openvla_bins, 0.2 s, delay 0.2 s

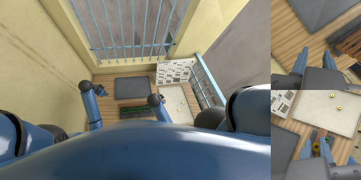R 204 79 729, 44 9 89, 58 73 -36, 21. L -250 23 747, 20 21 96, 77 57 -28, 36. Base. Camera 988, 0 -44 -90

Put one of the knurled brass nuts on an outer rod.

128 128 127 128 128 128 0 128 128 128 128 128 128 99 128 128 128
